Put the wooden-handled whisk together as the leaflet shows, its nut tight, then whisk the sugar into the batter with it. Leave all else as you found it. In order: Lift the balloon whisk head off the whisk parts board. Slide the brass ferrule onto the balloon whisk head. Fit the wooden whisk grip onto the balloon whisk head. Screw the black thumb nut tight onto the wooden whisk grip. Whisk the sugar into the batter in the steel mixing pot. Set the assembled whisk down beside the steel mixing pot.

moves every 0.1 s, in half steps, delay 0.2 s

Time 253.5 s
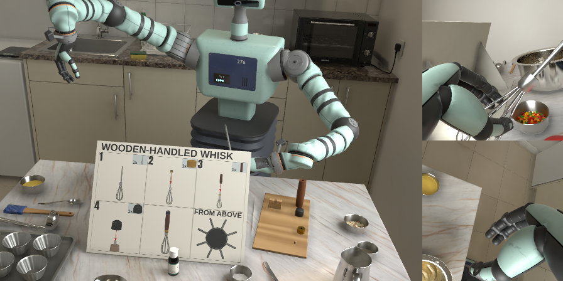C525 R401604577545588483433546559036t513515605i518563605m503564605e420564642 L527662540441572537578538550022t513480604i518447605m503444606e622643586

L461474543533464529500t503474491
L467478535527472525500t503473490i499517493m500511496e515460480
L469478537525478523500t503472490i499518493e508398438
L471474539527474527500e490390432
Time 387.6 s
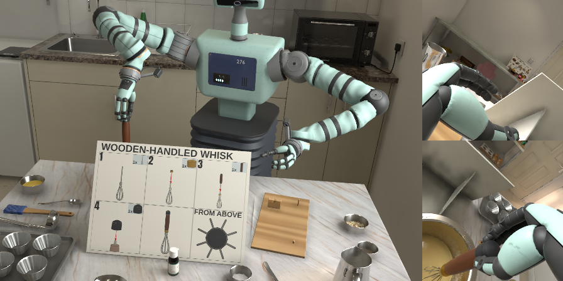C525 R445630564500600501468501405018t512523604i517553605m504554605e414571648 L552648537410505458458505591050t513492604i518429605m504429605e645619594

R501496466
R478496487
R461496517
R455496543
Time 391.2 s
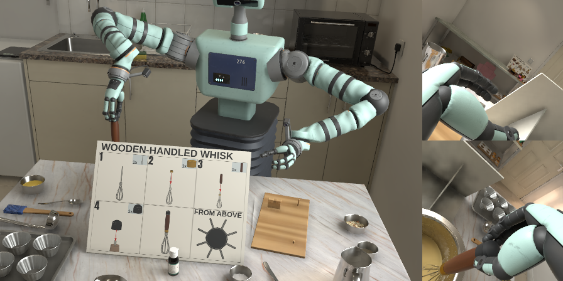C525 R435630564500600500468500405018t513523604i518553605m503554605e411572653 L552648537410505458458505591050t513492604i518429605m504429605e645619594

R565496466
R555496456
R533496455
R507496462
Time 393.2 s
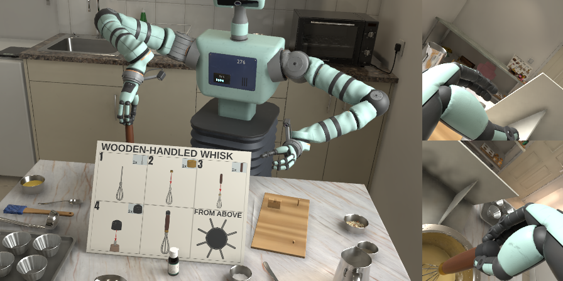C525 R446630557500600501468501405018t513523604i518553605m503554605e416572643 L553648536410505458458505591050t513492604i518429605m504429605e645619594

R479494523
R499494546
R524496559
R544496561
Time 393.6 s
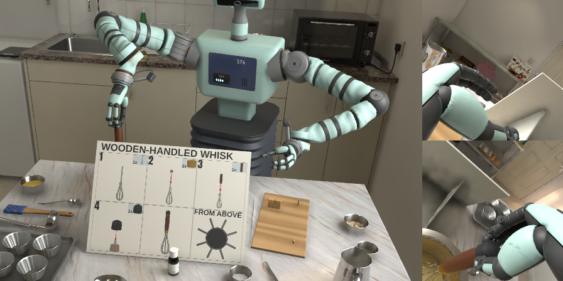C525 R439630554500600501468501405018t513523604i518553605m503554605e415574643 L552648537410505458458505591050t513492604i518429605m504429605e645619594

R557496548
R561496530
R550498508
R530498487
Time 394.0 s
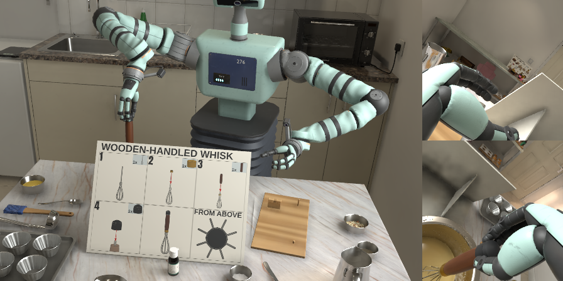C525 R447630566500600500468500405018t513523604i518553605m503554605e413571649 L552648537410505458458505591050t513492604i518429605m504429605e645619594

R499496474
R469496467
R443496474
R426496486
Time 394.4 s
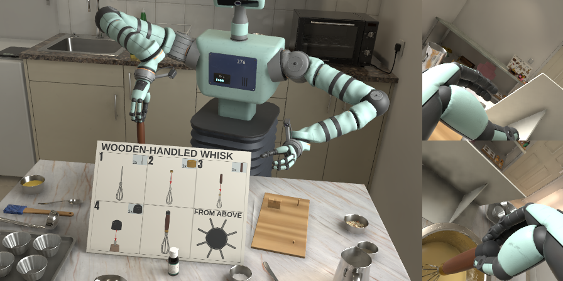C525 R454630563500600501468500405018t513523604i518553605m503554605e416571644 L553648537410505458458505591050t513492604i518429605m504429605e645619594

R426496502
R437496516
R461496523
R483496522
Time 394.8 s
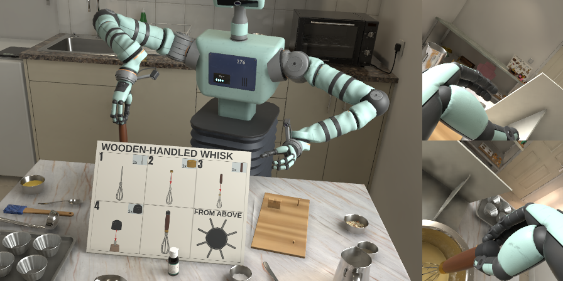C525 R439630559500600501468501405018t513523604i518553605m503554605e413573648 L552648537410505458458505591050t513492604i518429605m504429605e645619594

R496496514
hold
R500496502
hold
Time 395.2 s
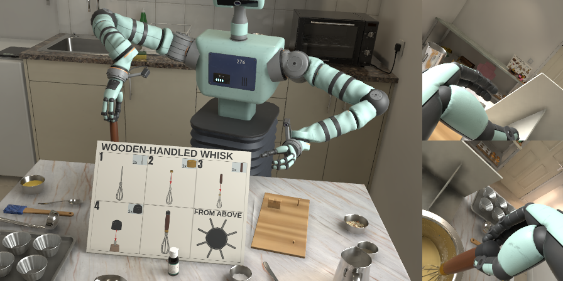C525 R434630563500600500468500405018t513523604i518553605m503554605e410574653 L552648537410505458458505591050t513492604i518429605m504429605e645619594

R500496502
hold
hold
R502496504
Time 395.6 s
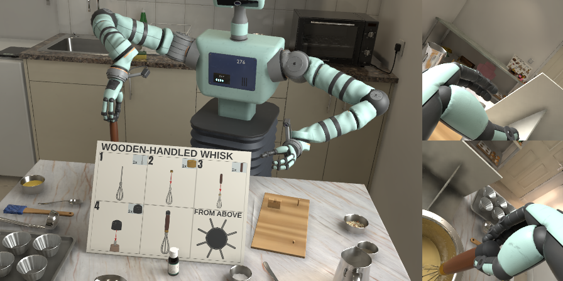C525 R434630563500600500468500405018t513523604i518553605m503554605e410574653 L552648537410505458458505591050t513492604i518429605m504429605e645619594

hold
hold
R504496508
R506498512500498500500t501515496i499492498m501492497
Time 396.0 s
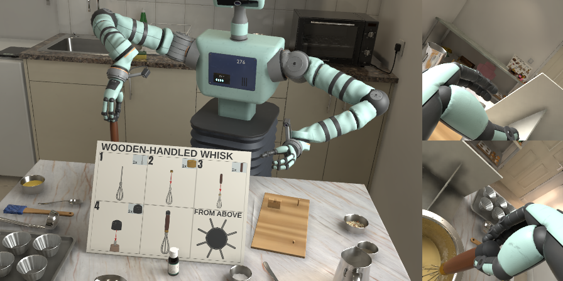C525 R434630563500600500468500405018t513523604i518553605m503554605e410574653 L552648537410505458458505591050t513492604i518429605m504429605e645619594

R508500512i500493498m501493497
R508502510t501514496
R506500504
R508500500t501513496i499494498
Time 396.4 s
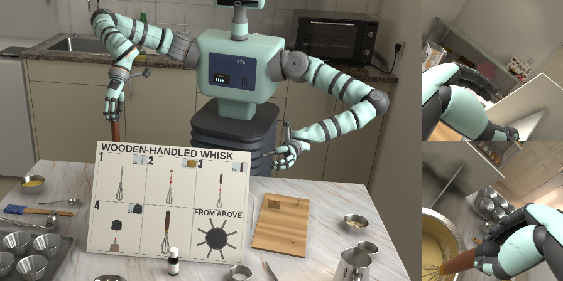C525 R435630565500600500468500405018t513523604i518553605m504554605e410574654 L552648537410505458458505591050t513492604i518429605m504429605e645619594

R514498498
R520498497
R528500493e513492478
R534500491m500494498
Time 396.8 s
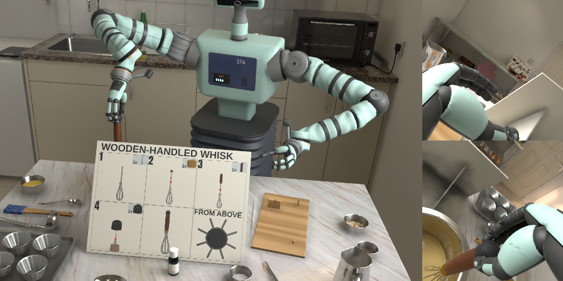C525 R437631565500600500468501405018t513523604i518553605m504554605e410574653 L552648537410505458458505591050t513492604i518429605m504429605e645619594

R540504489
R544508487
R546512487
R546518487
